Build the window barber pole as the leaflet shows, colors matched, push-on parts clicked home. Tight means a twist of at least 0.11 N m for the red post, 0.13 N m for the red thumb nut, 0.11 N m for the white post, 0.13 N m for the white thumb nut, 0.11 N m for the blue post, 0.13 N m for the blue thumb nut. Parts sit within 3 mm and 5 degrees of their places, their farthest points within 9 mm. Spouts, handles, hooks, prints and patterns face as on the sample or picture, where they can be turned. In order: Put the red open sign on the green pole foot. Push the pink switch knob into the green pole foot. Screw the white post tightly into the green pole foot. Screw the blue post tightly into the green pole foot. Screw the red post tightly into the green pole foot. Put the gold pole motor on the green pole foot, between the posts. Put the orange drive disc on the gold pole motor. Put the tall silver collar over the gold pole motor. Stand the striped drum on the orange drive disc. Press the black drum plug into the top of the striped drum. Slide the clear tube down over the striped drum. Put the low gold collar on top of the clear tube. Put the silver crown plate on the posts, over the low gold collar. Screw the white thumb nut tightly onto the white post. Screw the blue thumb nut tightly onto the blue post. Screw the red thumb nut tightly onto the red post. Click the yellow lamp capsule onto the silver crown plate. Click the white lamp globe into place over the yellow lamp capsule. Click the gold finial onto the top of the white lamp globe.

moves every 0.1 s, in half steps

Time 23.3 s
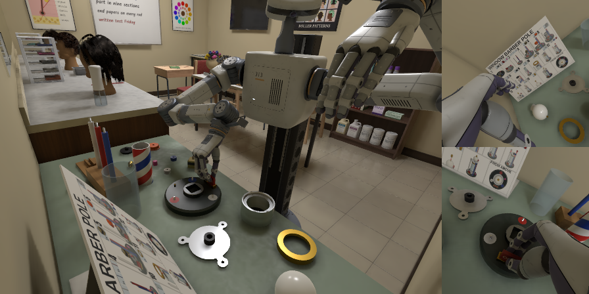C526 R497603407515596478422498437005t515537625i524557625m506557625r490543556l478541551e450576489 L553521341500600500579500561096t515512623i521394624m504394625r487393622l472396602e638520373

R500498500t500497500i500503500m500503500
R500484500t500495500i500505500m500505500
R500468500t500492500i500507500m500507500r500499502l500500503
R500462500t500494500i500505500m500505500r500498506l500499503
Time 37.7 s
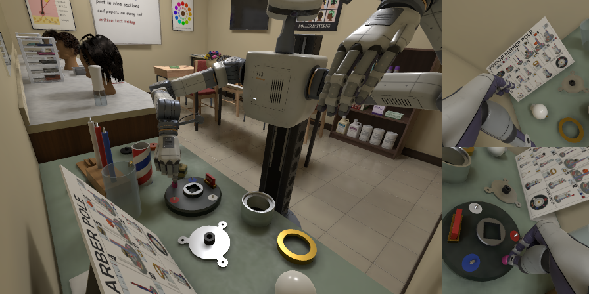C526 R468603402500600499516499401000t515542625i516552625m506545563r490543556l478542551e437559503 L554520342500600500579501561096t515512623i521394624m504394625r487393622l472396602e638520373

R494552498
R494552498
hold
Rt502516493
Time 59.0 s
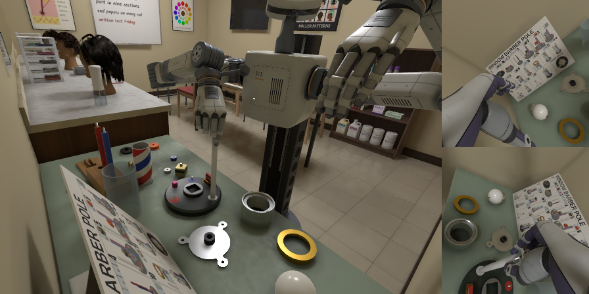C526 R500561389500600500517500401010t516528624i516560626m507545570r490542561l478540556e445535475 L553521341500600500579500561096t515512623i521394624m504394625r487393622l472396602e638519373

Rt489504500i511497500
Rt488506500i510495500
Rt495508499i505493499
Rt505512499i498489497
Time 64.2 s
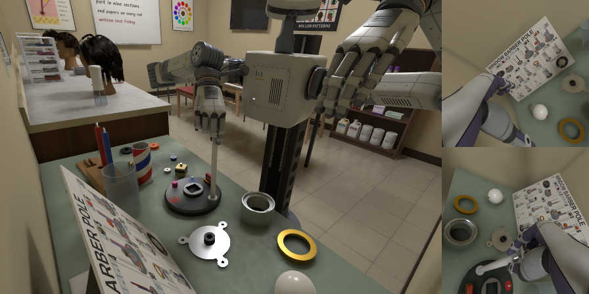C526 R500561389500600500517500401002t511532625i522554625m507545570r490542561l478540556e445535475 L553521341500600500579500561096t515512623i521394624m504394625r487393622l472396602e638519373

hold
Rt505501499i495502500
Rt505498499i495505500
Rt505497500i496506500
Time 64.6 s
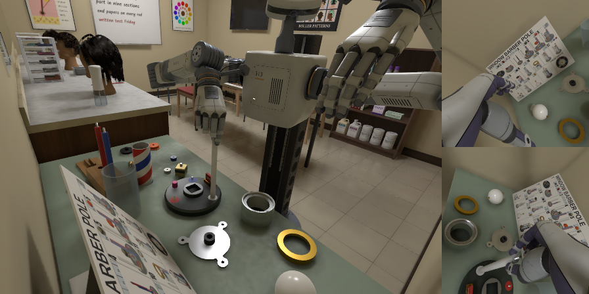C526 R500561389500600500517500401007t514530625i517558626m507545570r490542561l478540556e445535475 L553521341500600500579500561096t515512623i521394624m504394625r487393622l472396602e638519373

Rt500498500i500504500
Rt495500500i506501500
Rt489503500i510498500
Rt489506500i511495500
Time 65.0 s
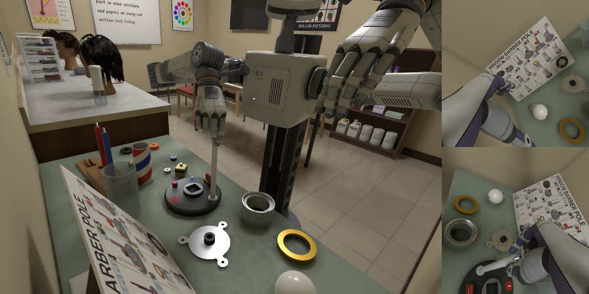C526 R500561389500600500517500401009t511529625i522560626m507545570r490542561l478540556e445535475 L553521341500600500579500561096t515512623i521394624m504394625r487393622l472396602e638519373

Rt493507500i506494500
Rt503511499i499490498
Rt511515497i494484495
Rt514517496i493483493
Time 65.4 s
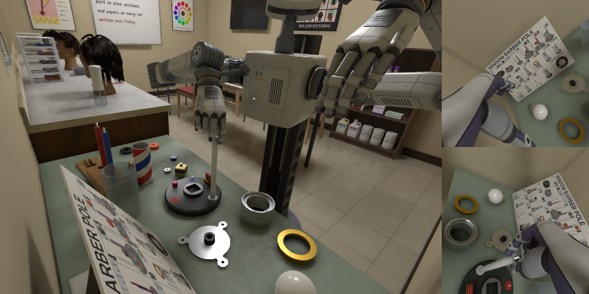C526 R500561389500600500517500401000t506535625i526551625m507545570r490542561l478540556e445535475 L553521341500600500579500561096t515512623i521394624m504394625r487393622l472396602e638519373

Rt515512497i494488495
Ri493488494
Rt514513497
Rt514516495i495487493
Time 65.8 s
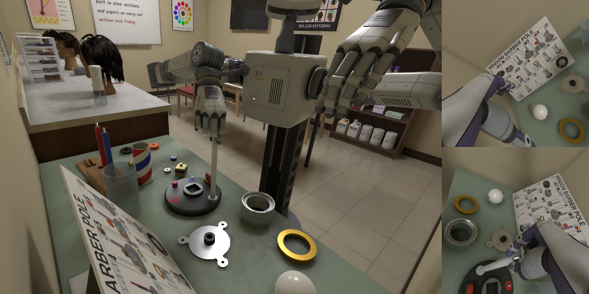C526 R500561389500600500517500401001t508533625i524552625m507545570r490542561l478540556e445535475 L553521341500600500579500561096t515512623i521394624m504394625r487393622l472396602e638519373

Rt513518494
Rt513519493
Rt510521492
hold
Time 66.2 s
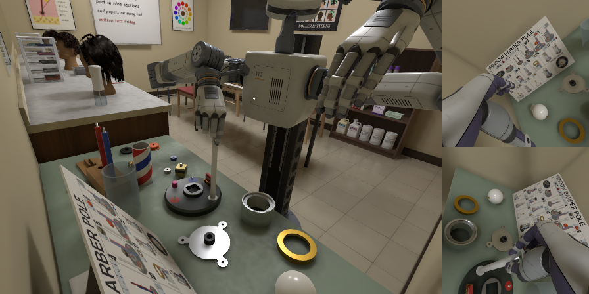C526 R500561389500600500517500401004t515531625i518556626m507545570r490542561l478540556e445535475 L553521341500600500579500561096t515512623i521394624m504394625r487393622l472396602e638519373

hold
Rt501500499i498502500
Rt501497499i498505500
Rt500497500
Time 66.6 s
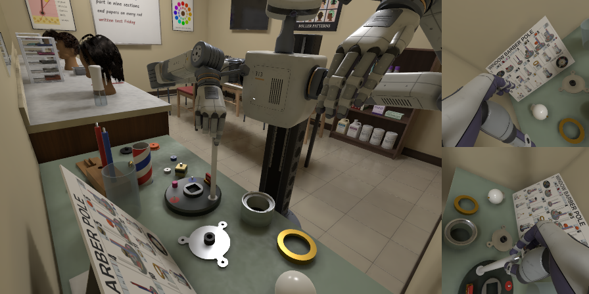C526 R500561389500600500517500401007t516530625i516558626m507545570r490542561l478540556e445535475 L553521341500600500579500561096t515512623i521394624m504394625r487393622l472396602e638519373

R500502500t496499500i503503500
Rt490502500i508500500
Rt488505500i511496500
Rt491507500i509494500
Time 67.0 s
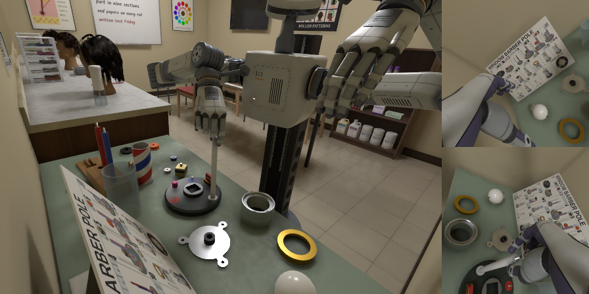C526 R500561389500600500517500401007t507530625i524559626m507545570r490542561l478540556e445535475 L553521341500600500579500561096t515512623i521394624m504394625r487393622l472396602e638519373

Rt499509500i502492499
Rt508513498i495487496
Rt513517496i492483493
Rt516512497i495488495
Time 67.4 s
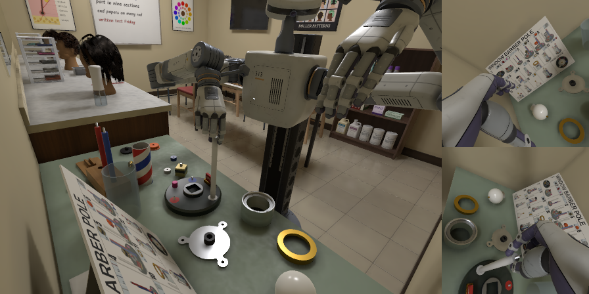C526 R500561390500600500517500401000t505536625i524552625m507545570r490542561l478540556e445535475 L553521341500600500579500561096t515512623i521394624m504394625r487393622l472396602e638519373

Ri496489495
Rt515514496
Ri496487494
Rt512517494
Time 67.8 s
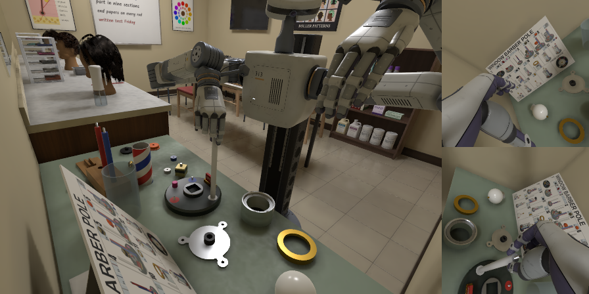C526 R500561389500600500517500401002t510532625i522554626m507545570r490542561l478540556e445535475 L553521341500600500579500561096t515512623i521394624m504394625r487393622l472396602e638519373

Rt512519494i497485493
Rt511520493i497484493
hold
Rt509522492
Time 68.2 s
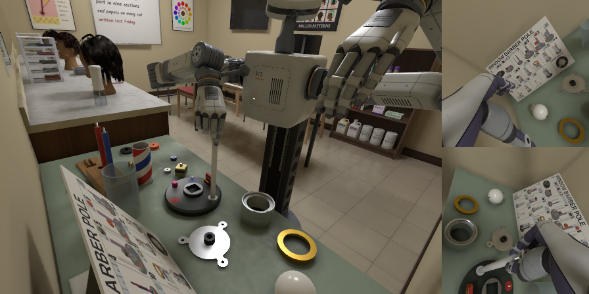C526 R500561389500600500517500401004t515531625i516556626m507545570r490542561l478540556e445535475 L553521341500600500579500561096t515512623i521394624m504394625r487393622l472396602e638519373

Rt502501499i500501500
Rt501498499i499504500
Rt501497499i500505500
Rt498498499i502503499
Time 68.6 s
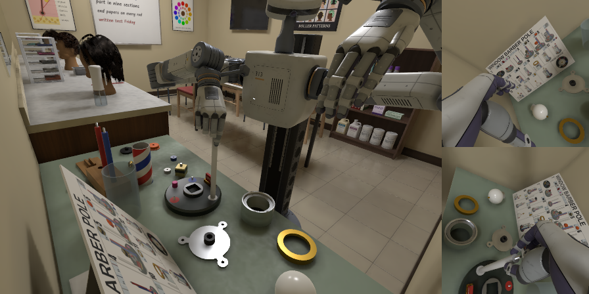C526 R500561389500600500517500401008t516529625i516559626m507545570r490542561l478540556e445535475 L553521341500600500579500561096t515512623i521394624m504394625r487393622l472396602e638519373

Rt493500500i507501500
Rt488504500i510497500
Rt489506500i510495500
Rt495508500i505493499
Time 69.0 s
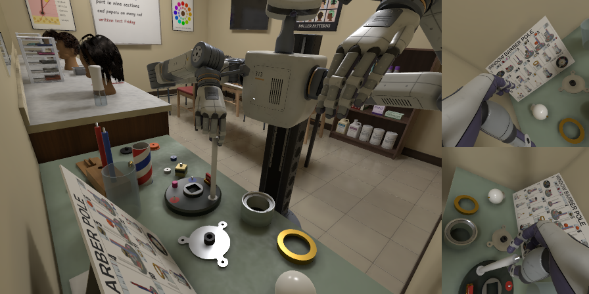C526 R500561389500600500517500401006t505531625i526558626m507545570r490542561l478540556e445535475 L553521341500600500579500561096t515512623i521394624m504394625r487393622l472396602e638519373

Rt505512499i498489497
Rt512516497i493484495
Rt514517496i493484494
Rt515512498i495489496
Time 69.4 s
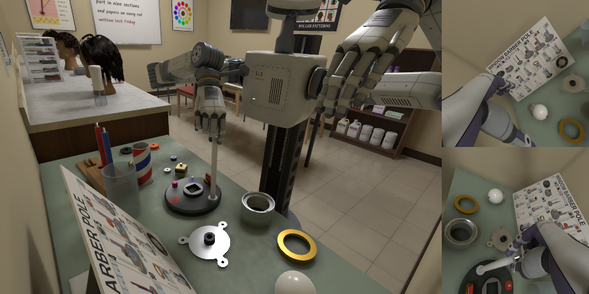C526 R500561390500600500517500401000t506536625i525551625m507545570r490542561l478540556e445535475 L553521341500600500579500561096t515512623i521394624m504394625r487393622l472396602e638519373

Rt515512497i495489495
Rt514513496i495488494
Rt514515495
Rt513518494
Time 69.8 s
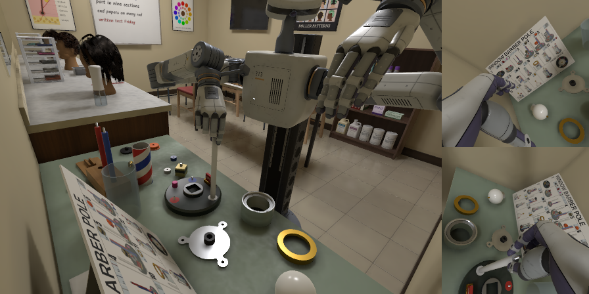C526 R500561389500600500517500401003t511532626i521554626m507545570r490542561l478540556e445535475 L553521341500600500579500561096t515512623i521394624m504394625r487393622l472396602e638519373

Rt511520493i498485493
Rt510521492i499484492
Ri500483492
Ri502482493
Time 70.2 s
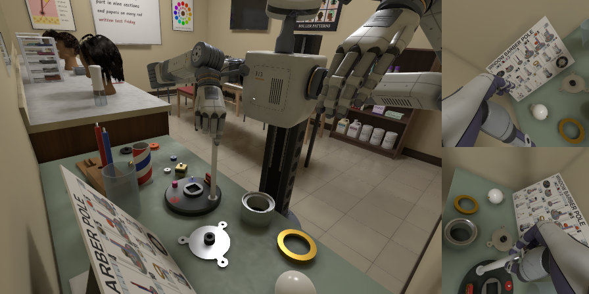C526 R500561389500600500517500401004t516531625i518556626m507545570r490542561l478540556e445535475 L553521341500600500579500561096t515512623i521394624m504394625r487393622l472396602e638519373

Rt501499499i498503500
Rt500497499i498505500
Rt498497500i499505500
Rt494499500i504502500
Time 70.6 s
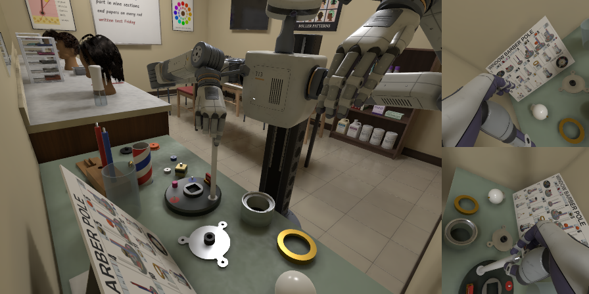C526 R500561389500600500517500401009t516529624i516560626m507545570r490542561l478540556e445535475 L553521341500600500579500561096t515512623i521394624m504394625r487393622l472396602e638519373

Rt489502500i509499500
Rt488505500i511495500
Rt493507500i508494500
Rt501510499i500491498
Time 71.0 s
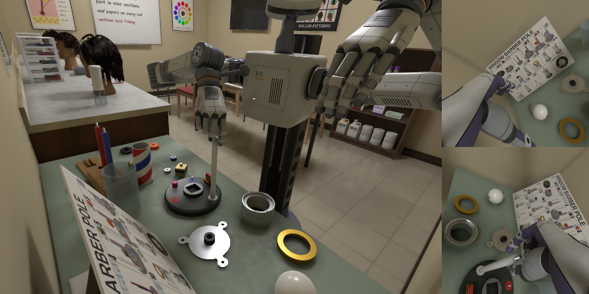C526 R500561389500600500517500401004t504532625i527557626m507545570r490542561l478540556e445535475 L553521341500600500579500561096t515512623i521394624m504394625r487393622l472396602e638519373

Rt510514498i494486495
Rt514517496i493483493
Rt515512498i495489496
Rt515512497i495489495
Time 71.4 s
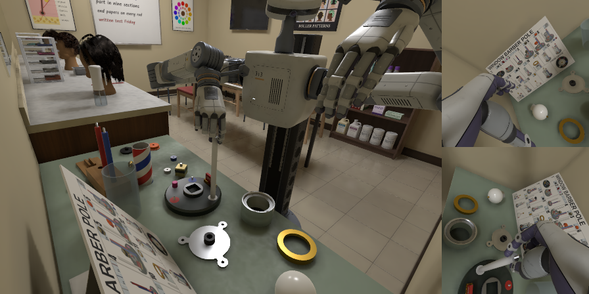C526 R500561389500600500516500401000t507535625i527550625m507545570r490542561l478540556e445535475 L553521341500600500579500561096t515512623i521394624m504394625r487393622l472396602e638519373

Rt514513496i493488494
Rt514515495i495487493
Rt513517494i495486493
Rt513519494
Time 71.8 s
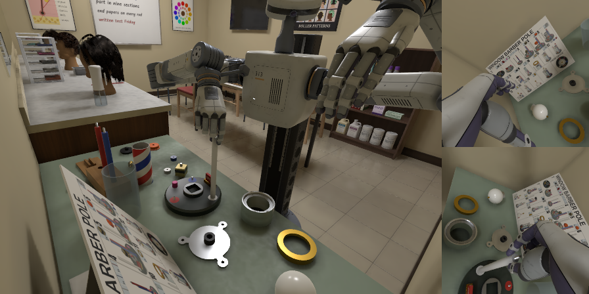C526 R500561389500600500517500401002t509532625i523553625m507545570r490542561l478540556e445535475 L553521341500600500579500561096t515512623i521394624m504394625r487393622l472396602e638519373

Rt512520493
hold
hold
Rt507500500i493504501
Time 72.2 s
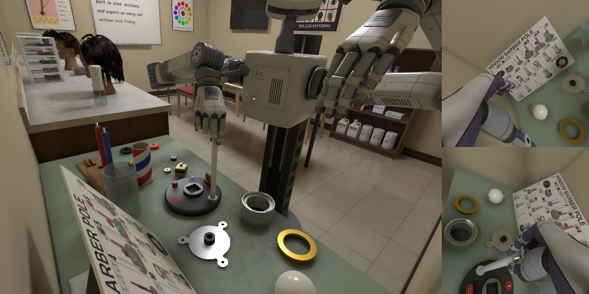C526 R500561389500600500517500401002t509532625i522553625m507545570r490542561l478540556e445535475 L553521341500600500579500561096t515512623i521394624m504394625r487393622l472396602e638519373

Rt507496500i493507500
Ri494507500
Rt499498499i502504499
Rt492501500i507500500
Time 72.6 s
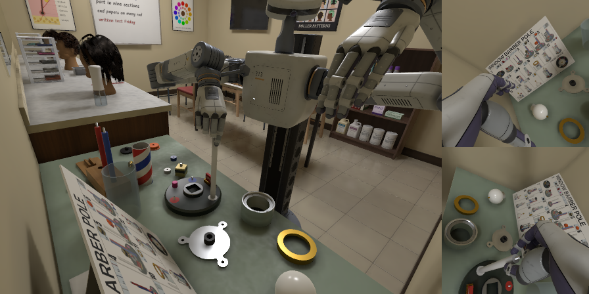C526 R500561389500600500517500401009t516529625i516560625m507545570r490542561l478540556e445535475 L553521341500600500579500561096t515512623i521394624m504394625r487393622l472396602e638519373

Rt488504500i511496500
Rt489506500i509494500
Rt497508499i504493499
Rt507513499i497488497
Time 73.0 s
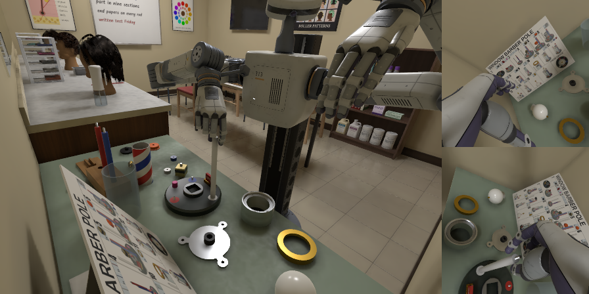C526 R500561389500600500517500401002t503533625i528555625m507545570r490542561l478540556e445535475 L553521341500600500579500561096t515512623i521394624m504394625r487393622l472396602e638519373

Rt513516497i493484494
Rt516512498i494488496
Ri494489495
Rt515513497
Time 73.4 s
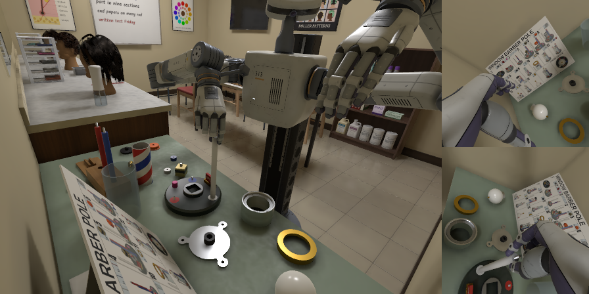C526 R500561389500600500517500401000t507534625i524552626m507545570r490542561l478540556e445535475 L553521341500600500579500561096t515512623i521394624m504394625r487393622l472396602e638519373

Rt514515496
Rt513517494
Rt513519493i498485493
hold
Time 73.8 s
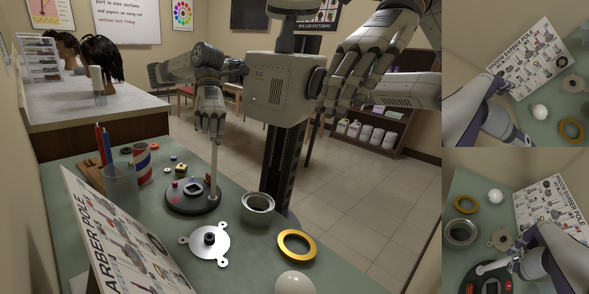C526 R500561389500600500517500401003t512532625i521555626m507545570r490542561l478540556e445535475 L553521341500600500579500561096t515512623i521394624m504394625r487393622l472396602e638519373

Rt510521492i498483492
hold
Rt503501499i496502500
Rt502499499i498504500
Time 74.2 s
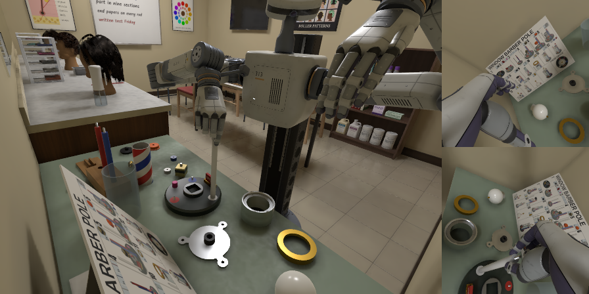C526 R500561389500600500517500401005t515531625i516556626m507545570r490542561l478540556e445535475 L553521341500600500579500561096t515512623i521394624m504394625r487393622l472396602e638519373

Rt501497500i499505500
Rt499498500i501504500
Rt494500500i506501500
Rt489503500i510498500
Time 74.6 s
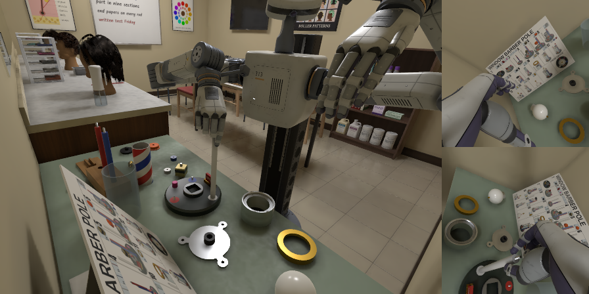C526 R500561389500600500517500401010t514528625i518561626m507545570r490542561l478540556e445535475 L553521341500600500579500561096t515512623i521394624m504394625r487393622l472396602e638519373

Rt489506500i511495500
Rt494507499i506494499
Rt503511499i499490498
Rt510515497i493485495
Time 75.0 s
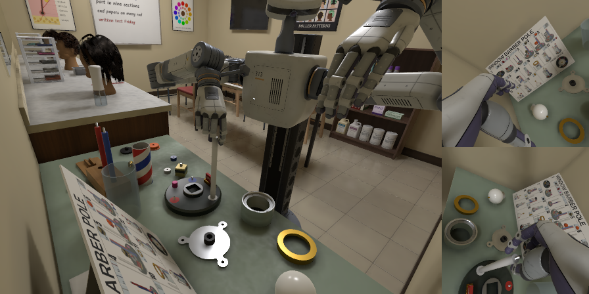C526 R500561389500600500517500401000t504534625i527554625m507545570r490542561l478540556e445535475 L553521341500600500579500561096t515512623i521394624m504394625r487393622l472396602e638519373

Rt514517497i493483494
Rt515512498i495489496
Rt515512497i495489495
Rt514513496i493488493
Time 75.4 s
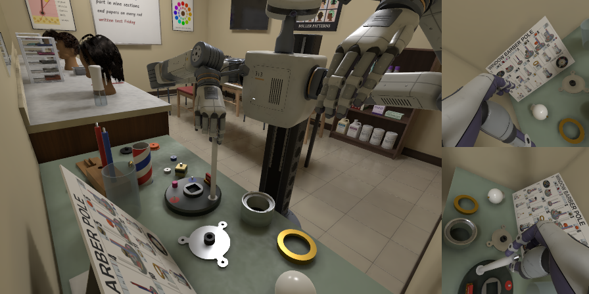C526 R500561389500600500517500401000t508534625i524552626m507545570r490542561l478540556e445535475 L553521341500600500579500561096t515512623i521394624m504394625r487393622l472396602e638519373

Rt513516495i495487493
Rt513518494
Rt511520493
Rt509521492
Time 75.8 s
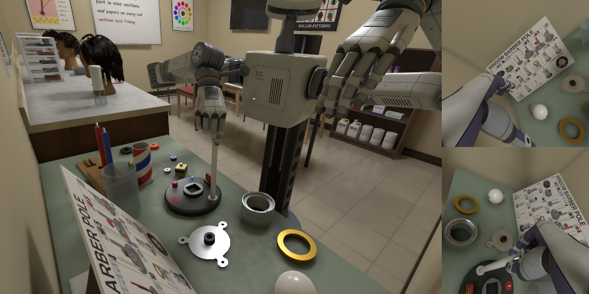C526 R500561389500600500517500401004t515531626i518556626m507545570r490542561l478540556e445535475 L553521341500600500579500561096t515512623i521394624m504394625r487393622l472396602e638519373

Ri501483493
hold
Rt499500499i498502500
Rt498496499i500505500
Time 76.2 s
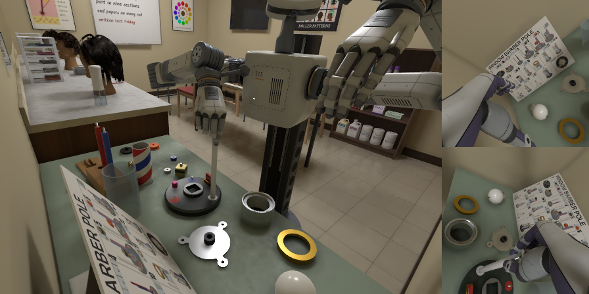C526 R500561389500600500517500401004t519532625i516556626m507545570r490542561l478540556e445535475 L553521341500600500579500561096t515512623i521394624m504394625r487393622l472396602e638519373

Rt497496500i500505500
Rt494498500i504503500
Rt489501500i508499500
Rt488505500i511496500
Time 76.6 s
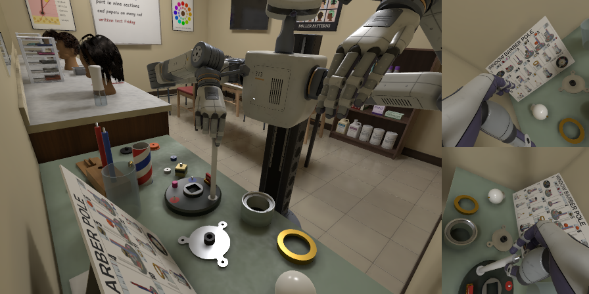C526 R500561389500600500517500401010t514528625i518561626m507545570r490542561l478540556e445535475 L553521341500600500579500561096t515512623i521394624m504394625r487393622l472396602e638519373

Rt491507500i508494500
Rt499509500i502492499
Rt508513498i495487496
Rt513517496i492483493
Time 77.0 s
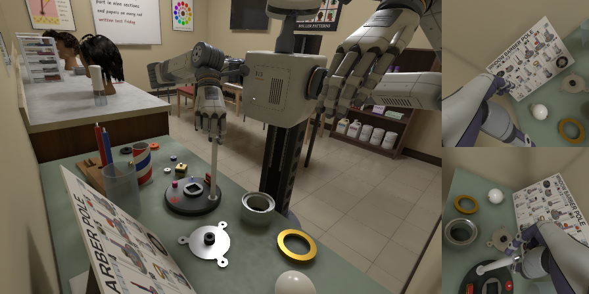C526 R500561389500600500517500401000t505535625i526552625m507545570r490542561l478540556e445535475 L553521341500600500579500561096t515512623i521394624m504394625r487393622l472396602e638519373

Rt516512498i495488496
Rt515512498i497489496
Rt515514496
Rt513516495i496487493
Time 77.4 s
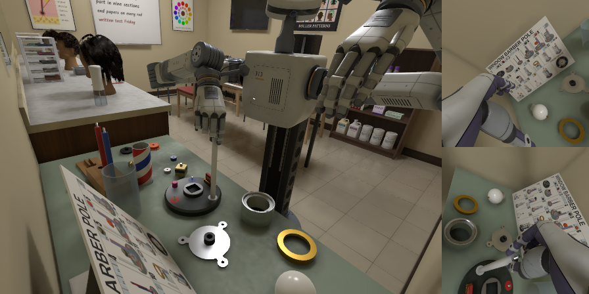C526 R500561389500600500517500401001t510533626i524553626m507545570r490542561l478540556e445535475 L553521341500600500579500561096t515512623i521394624m504394625r487393622l472396602e638519373

Rt512517494i496485492
Rt511519493
hold
Rt511521493i497484493
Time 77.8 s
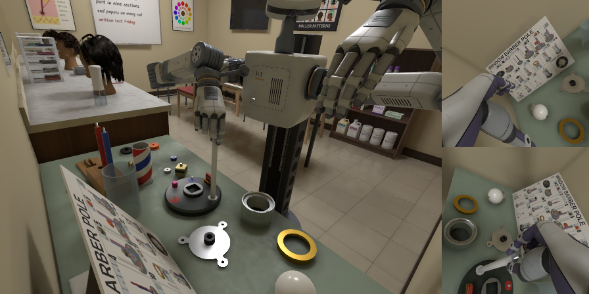C526 R500561389500600500517500401002t511532625i523554625m507545570r490542561l478540556e445535475 L553521341500600500579500561096t515512623i521394624m504394625r487393622l472396602e638519373

Rt510521493
Rt505500499i493503500
Rt505497500i493506500
Rt505496500i495506500
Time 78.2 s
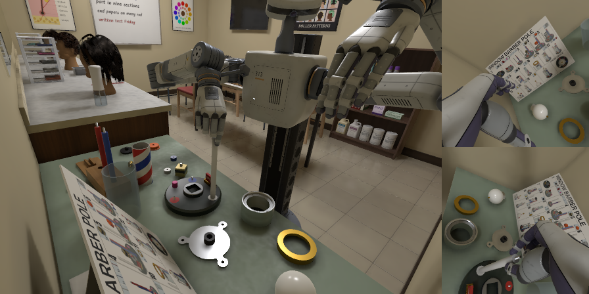C526 R500561389500600500517500401008t515529625i516559626m507545570r490542561l478540556e445535475 L553521341500600500579500561096t515512623i521394624m504394625r487393622l472396602e638519373

Rt500498500i501504500
Rt493500500i507501500
Rt488504500i510497500
Rt489506500i510494500
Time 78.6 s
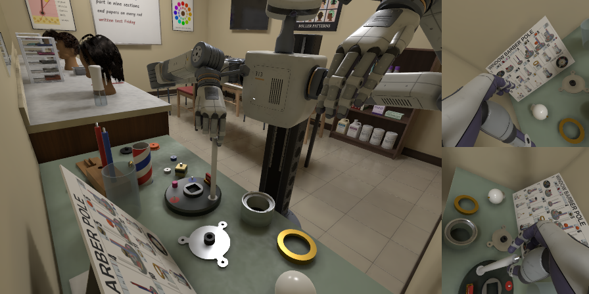C526 R500561389500600500517500401009t509529625i522560626m507545570r490542561l478540556e445535475 L553521341500600500579500561096t515512623i521394624m504394625r487393622l472396602e638519373

Rt495508499i504493499
Rt505512498i498489497
Rt512516497i493484495
Rt514517496i494484494
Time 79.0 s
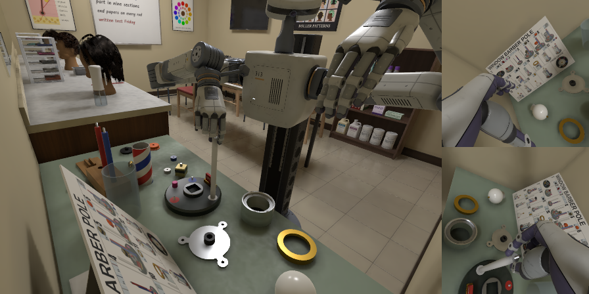C526 R500561390500600500517500401000t506535625i525551625m507545570r490542561l478540556e445535475 L553521341500600500579500561096t515512623i521394624m504394625r487393622l472396602e638519373

Rt515512498i495489496
Rt515513497i494488494
Rt514513496i492488493
Rt514516495i495487493
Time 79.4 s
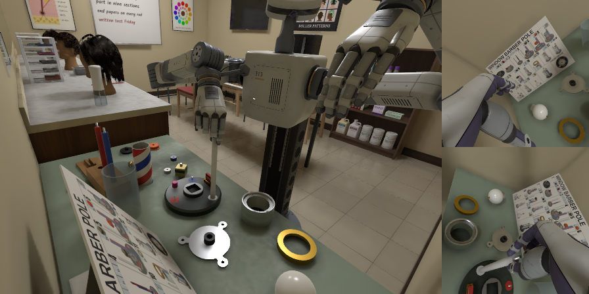C526 R501561389500600500517500401004t510531626i518555626m507545570r490542561l478540556e445535475 L553521341500600500579500561096t515512623i521394624m504394625r487393622l472396602e638519373

Rt513518493i498486493
Rt509521493i502485494
Rt507521492i499483493
hold
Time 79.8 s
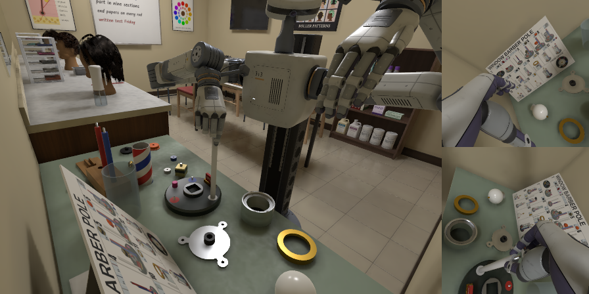C526 R500561389500600500517500401004t516531625i516556626m507545570r490542561l478540556e445535475 L553521341500600500579500561096t515512623i521394624m504394625r487393622l472396602e638519373

Rt505521492
Rt499499499i500502499
Rt499496500i500505500
Rt497497500
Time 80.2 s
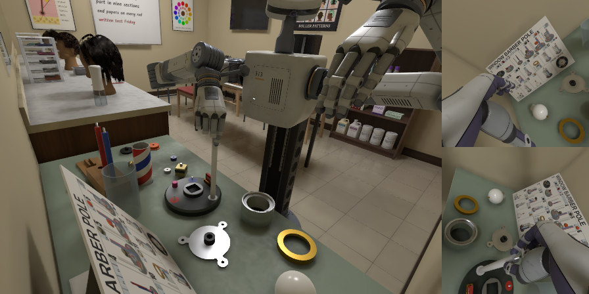C526 R500561389500600500517500401008t517529625i516559625m507545570r490542561l478540556e445535475 L553521341500600500579500561096t515512623i521394624m504394625r487393622l472396602e638519373

R500500500t494499500i505502500
Rt489502500i509499500
Rt488505500i511495500
Rt492507500i507494500
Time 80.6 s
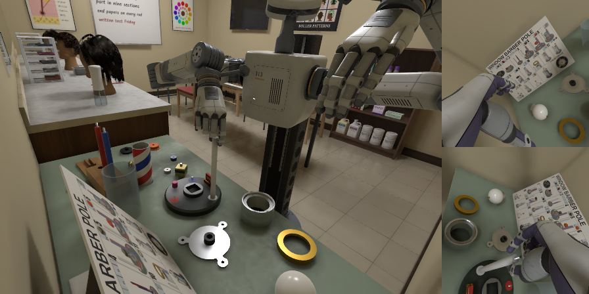C526 R500561389500600500517500401005t505531625i526558626m507545570r490542561l478540556e445535475 L553521341500600500579500561096t515512623i521394624m504394625r487393622l472396602e638519373

Rt501510499i501491498
Rt509514497i494486495
Rt514517496i493483493
Rt515512498i494488496
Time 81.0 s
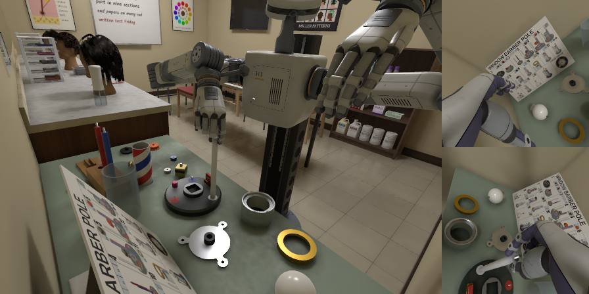C526 R500561390500600500516500401000t506536625i527550624m507545570r490542561l478540556e445535475 L553521341500600500579500561096t515512623i521394624m504394625r487393622l472396602e638519373

Rt515512497i494488495
Ri493488494
Rt514516495i496487493
Rt513518494
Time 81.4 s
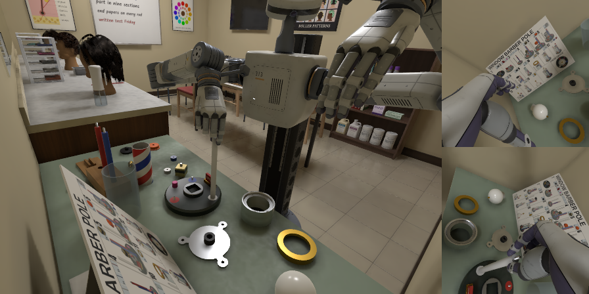C526 R500561389500600500517500401003t511531626i521554626m507545570r490542561l478540556e445535475 L553521341500600500579500561096t515512623i521394624m504394625r487393622l472396602e638519373

Rt512520493i498485493
hold
Rt508521493
Rt507521492
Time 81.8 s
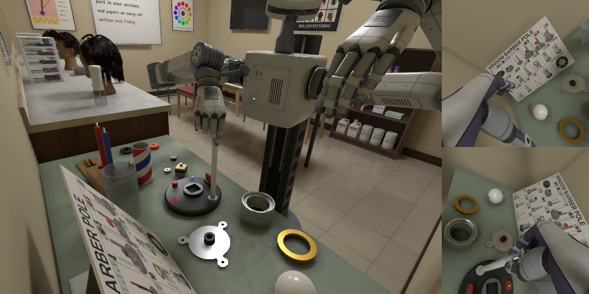C526 R500561389500600500517500401004t515531625i518556626m507545570r490542561l478540556e445535475 L553521341500600500579500561096t515512623i521394624m504394625r487393622l472396602e638519373

Rt501501499i497502500
Rt501498499i497505500
Rt501497499
Rt497498500i502503500
